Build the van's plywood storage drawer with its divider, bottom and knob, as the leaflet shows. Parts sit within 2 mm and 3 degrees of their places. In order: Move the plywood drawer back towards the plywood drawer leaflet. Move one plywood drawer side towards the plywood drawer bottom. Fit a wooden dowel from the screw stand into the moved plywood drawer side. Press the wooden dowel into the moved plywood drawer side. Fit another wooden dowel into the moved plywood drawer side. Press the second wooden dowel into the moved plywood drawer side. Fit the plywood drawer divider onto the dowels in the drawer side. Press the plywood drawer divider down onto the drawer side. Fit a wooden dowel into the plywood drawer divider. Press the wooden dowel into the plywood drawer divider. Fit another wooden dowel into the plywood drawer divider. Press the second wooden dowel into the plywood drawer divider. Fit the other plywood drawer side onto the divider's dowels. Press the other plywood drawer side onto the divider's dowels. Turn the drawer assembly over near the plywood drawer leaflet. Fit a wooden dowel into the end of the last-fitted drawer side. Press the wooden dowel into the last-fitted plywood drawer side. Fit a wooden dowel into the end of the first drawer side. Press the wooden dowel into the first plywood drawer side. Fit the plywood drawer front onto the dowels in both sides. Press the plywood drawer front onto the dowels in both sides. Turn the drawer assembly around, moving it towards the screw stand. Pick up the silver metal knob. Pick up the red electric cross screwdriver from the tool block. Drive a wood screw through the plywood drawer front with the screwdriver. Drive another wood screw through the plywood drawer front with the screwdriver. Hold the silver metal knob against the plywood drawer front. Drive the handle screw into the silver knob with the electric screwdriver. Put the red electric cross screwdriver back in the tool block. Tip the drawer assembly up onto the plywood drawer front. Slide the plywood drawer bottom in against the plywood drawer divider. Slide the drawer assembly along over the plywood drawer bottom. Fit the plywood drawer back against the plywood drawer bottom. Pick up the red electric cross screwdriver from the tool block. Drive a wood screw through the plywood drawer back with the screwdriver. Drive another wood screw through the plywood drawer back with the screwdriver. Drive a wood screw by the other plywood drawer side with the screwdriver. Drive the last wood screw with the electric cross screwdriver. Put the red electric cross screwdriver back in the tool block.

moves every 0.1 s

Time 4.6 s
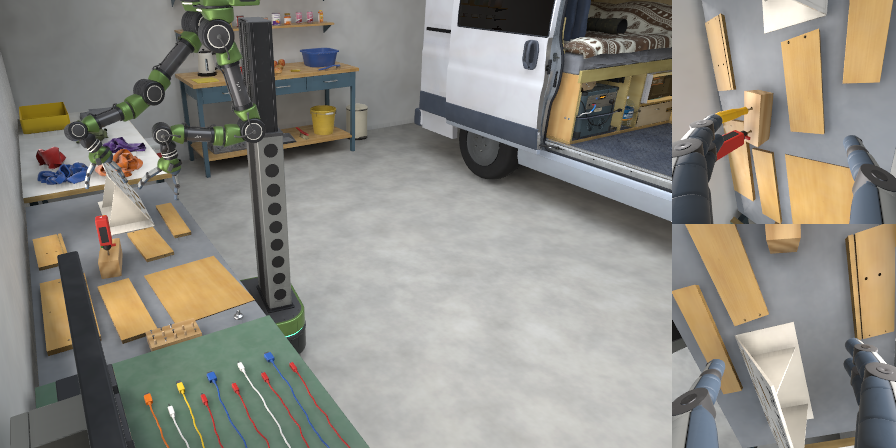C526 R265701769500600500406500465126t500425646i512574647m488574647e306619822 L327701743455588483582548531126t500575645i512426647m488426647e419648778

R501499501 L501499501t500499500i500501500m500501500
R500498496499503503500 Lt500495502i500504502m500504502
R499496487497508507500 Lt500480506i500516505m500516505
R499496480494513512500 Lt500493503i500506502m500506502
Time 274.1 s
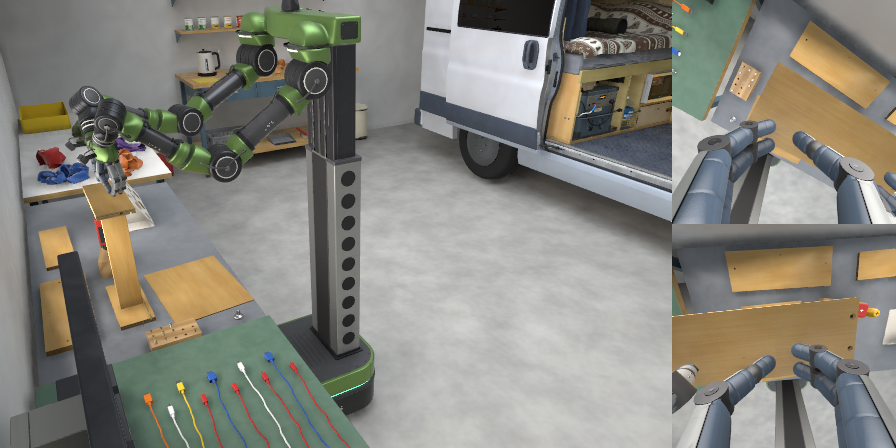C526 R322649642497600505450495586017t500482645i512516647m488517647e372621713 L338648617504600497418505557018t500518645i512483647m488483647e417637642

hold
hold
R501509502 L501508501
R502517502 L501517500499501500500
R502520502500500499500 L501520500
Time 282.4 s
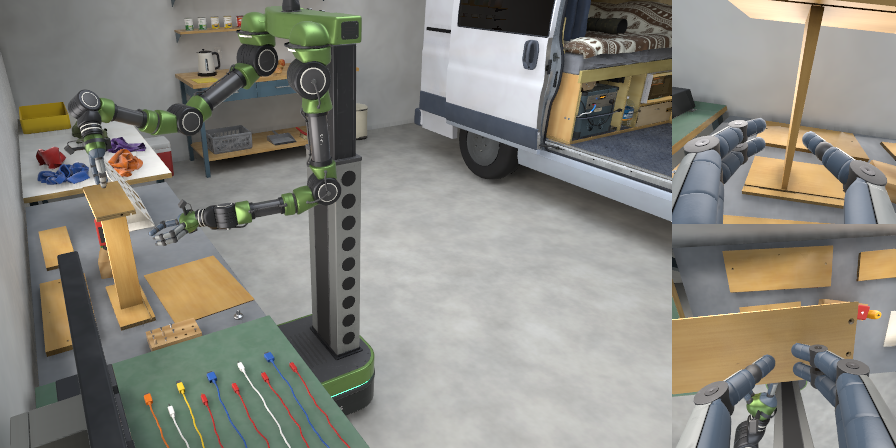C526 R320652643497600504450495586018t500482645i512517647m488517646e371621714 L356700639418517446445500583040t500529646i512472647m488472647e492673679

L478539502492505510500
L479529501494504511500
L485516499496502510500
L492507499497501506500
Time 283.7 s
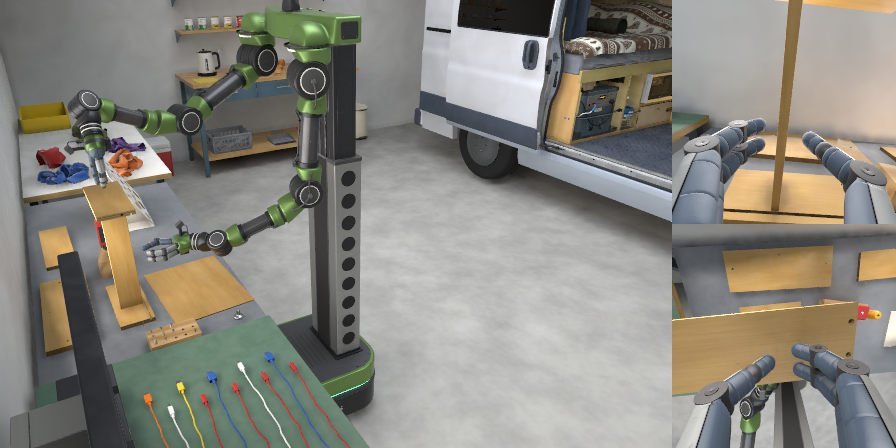C526 R320652643497600504450495586018t500482645i512517647m488517646e371621714 L347713639414500450450500586040t500529646i512472647m488472647e478674675

hold
L501498501
hold
hold
hold
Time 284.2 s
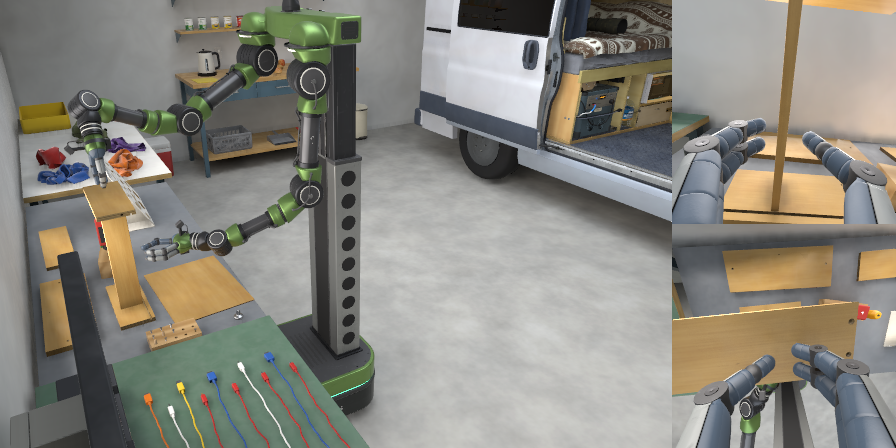C526 R320652643497600504450495586018t500482645i512517647m488517646e371621714 L347712639414500450450500586040t500529646i512472647m488472647e479674675

L491499495
L481499489500500501500
L475498486
L476499487
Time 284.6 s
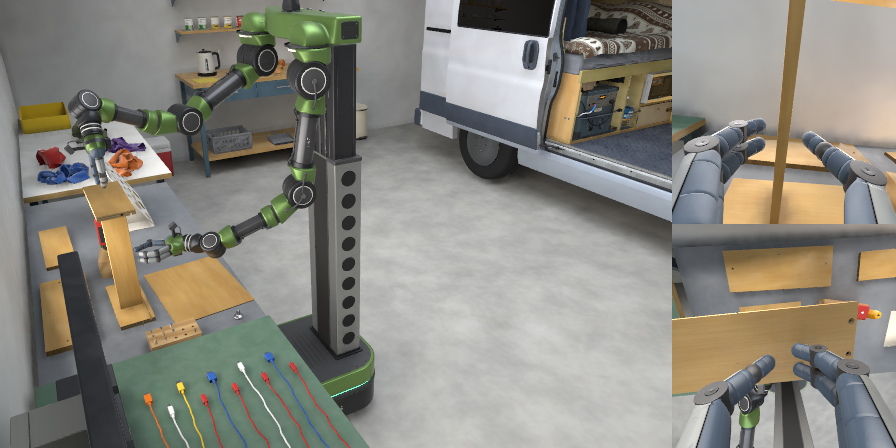C526 R320652643497600504450495586018t500482645i512517647m488517646e371621714 L342712636414499450450500586040t500529646i512472647m488472647e472673673

L477499488
L479499488
L480499489
L482499490
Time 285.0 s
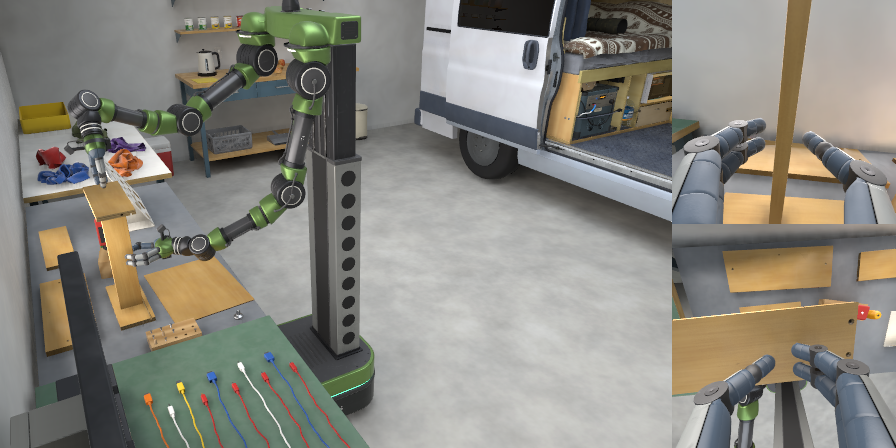C526 R320652643497600504450495586018t500482645i512517647m488517646e371621714 L333712631414499450450499586040t500529646i512472647m488472647e463671670

L488499493
L494499497
hold
hold
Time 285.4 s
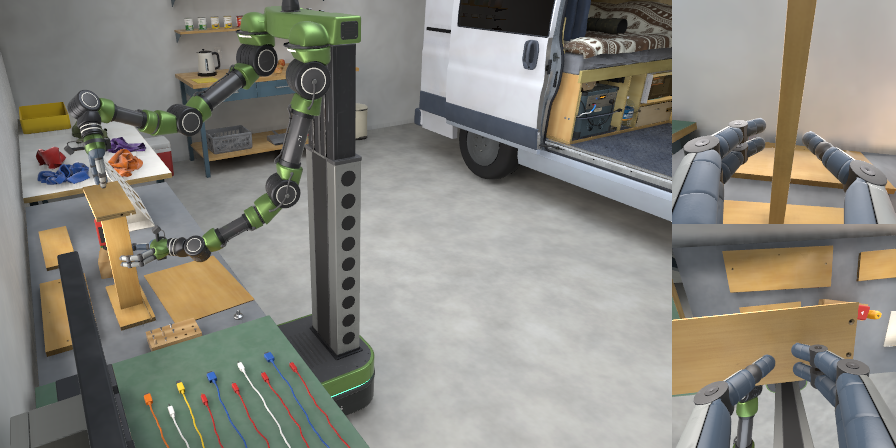C526 R320652643497600504450495586018t500482645i512517647m488517646e371621714 L331712629414500450450500586040t500529646i512472647m488472647e459670668

hold
Lt500495500i500505500m500505500
hold
Lt500495500i500505500m500505500
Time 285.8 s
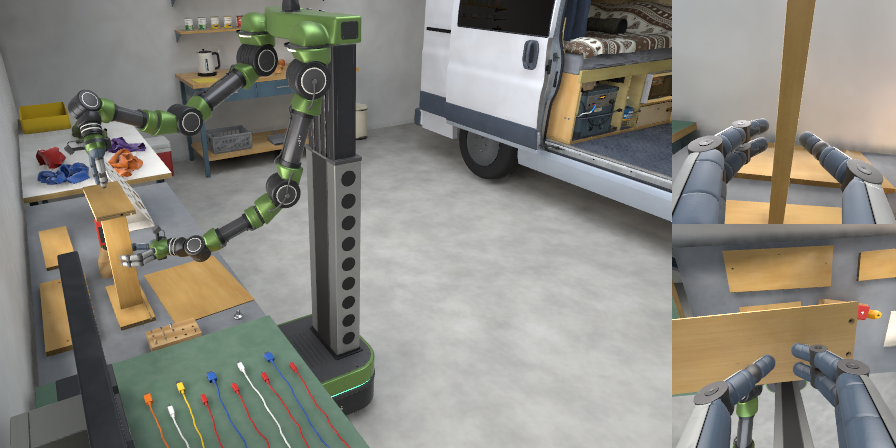C526 R320652643497600504450495586018t500482645i512517647m488517646e371621714 L331712630414500450450500586032t500525646i512476647m488476647e459670668

Lt500495500i500505500m500505500
Lt500495500i500505500m500505500
Lt500495500i500505500m500505500
Lt500495500i500505500m500505500
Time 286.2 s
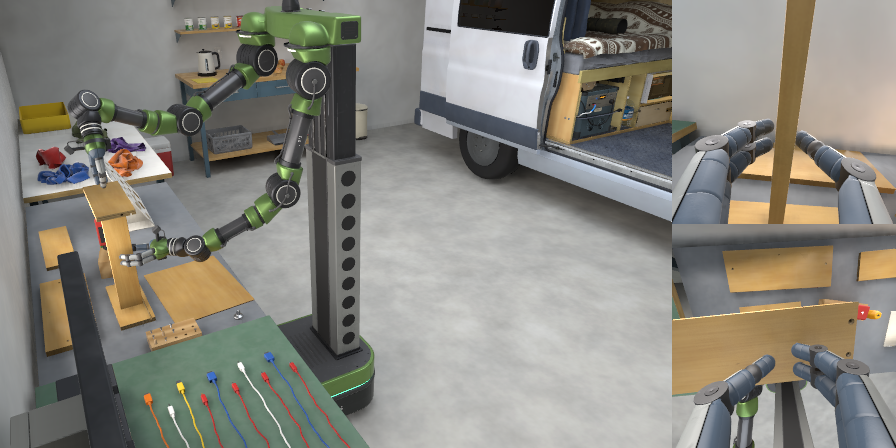C526 R320652643497600504450495586018t500482645i512517647m488517646e371621714 L331712630414500450450500586021t500519646i512482647m488482647e459670668

Lt500495500i500505500m500505500
Lt500495500i500505500m500505500
Lt500495500i500505500m500505500
Lt500495500i500501500m500501500
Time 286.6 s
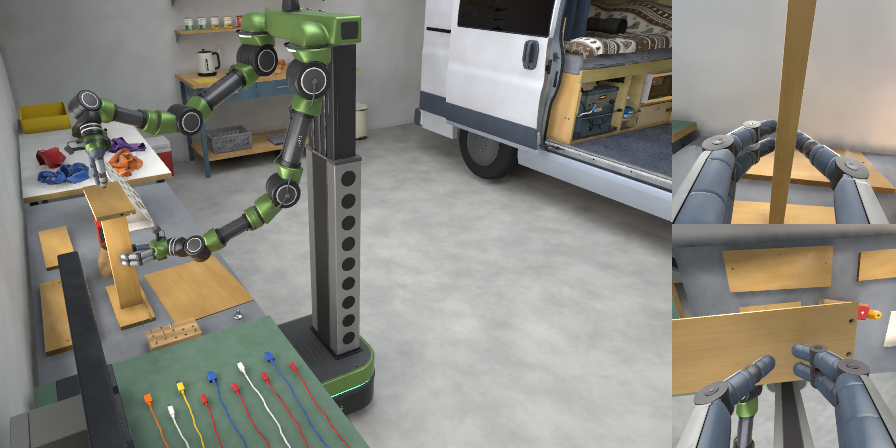C526 R320652643497600504450495586018t500482645i512517647m488517646e371621714 L331712630414500450450500586012t500515646i512485647m488485647e459670668

Lt500484492i500513494m500513494
Lt500469480i500525487m500526487
Lt500460468i500535479m500535479
L501496501t500461470
L502490501t500462471m500535479
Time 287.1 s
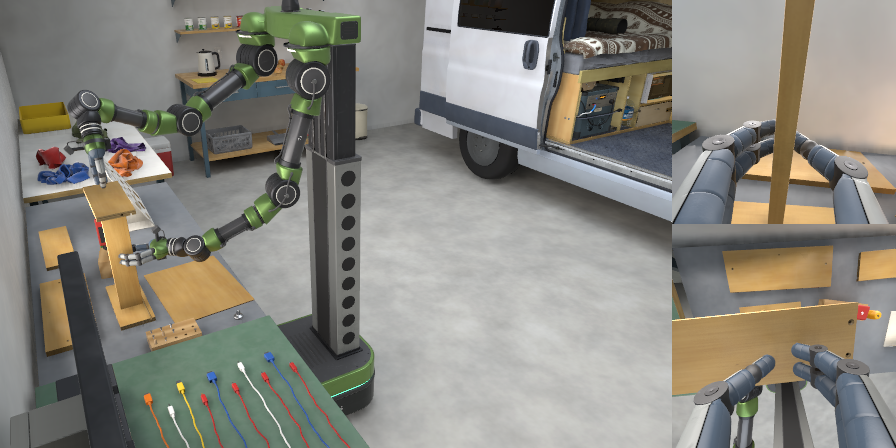C526 R319652643497600504450495586018t500482645i512517647m488517646e371621714 L330712630414500449449500586008t500511644i512487646m488486646e459670668

L503481501
L504469501t500463472
L515468503
L533472506499499501500t500464474m500538478
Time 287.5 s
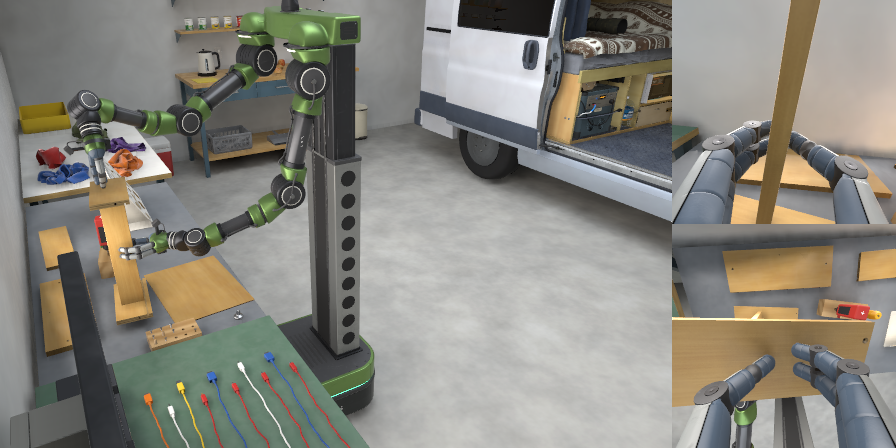C526 R319652643497600504450495586018t500482645i512517647m488517646e371622714 L332705630414500450450500586007t500510643i512486646m488485647e465672670

L550481508
L558484509499498502500
L561485510500498502500
L561485510501498502500
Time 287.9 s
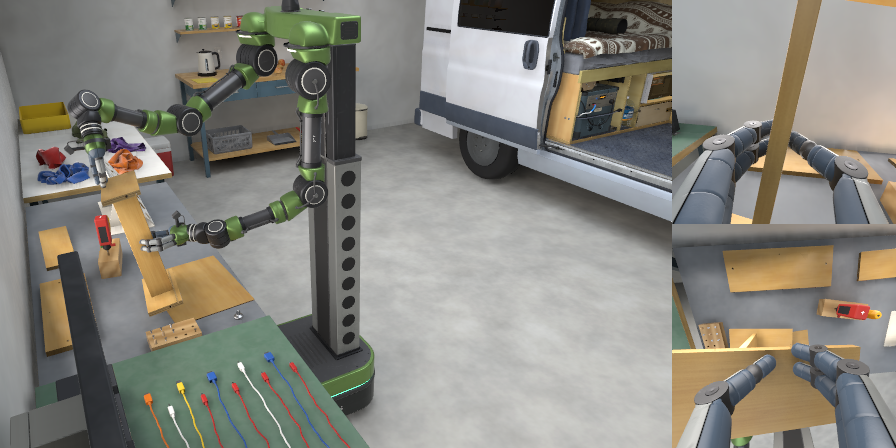C526 R320651643498600504450495586017t500483645i512517647m488517646e371621714 L351701632415500448448501585008t500510643i512487646m488485647e485674677

L559482511502498503500
L558480511503497503500
L557476512505496504500t500465474i500535479m500539476
L556472513507496504500
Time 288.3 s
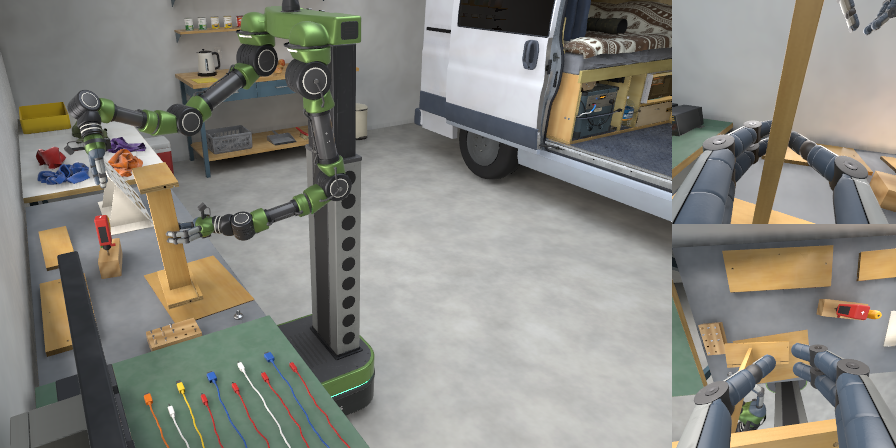C526 R320652643498600504450495586017t500482645i512517647m488517646e371621714 L372695636416500445445497584008t500510643i512487646m488484647e504671686

L543467507506497505500
L522462495501498506500
L498468481496500504500
L481487470494504499500
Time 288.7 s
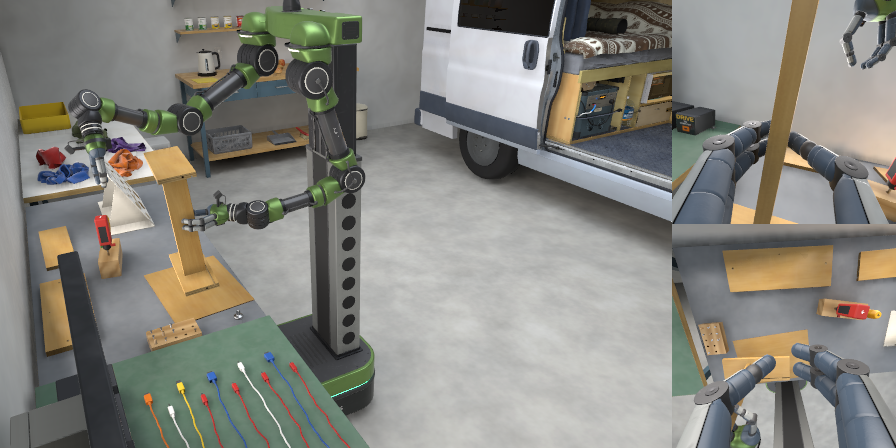C526 R320651643497600504450495586017t500482645i512517647m488517646e371621714 L382683635418498443444492582007t500510643i512487646m488485647e512668692

L475504468495506496500
L478513474496506495500t500465476
L486511485498504496500
L494505494
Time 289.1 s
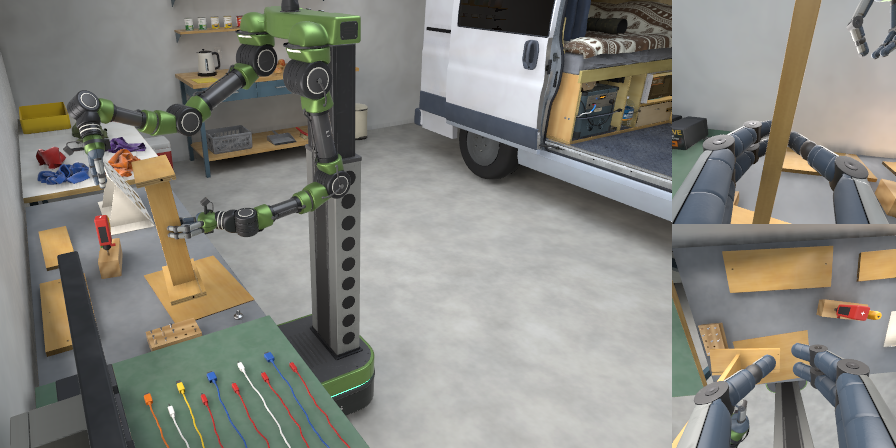C526 R319652642498600504450495586017t500482645i512517647m488517646e371621714 L373687626414499449449500586008t500510643i512487646m488485647e500671689

L499500499
hold
hold
hold
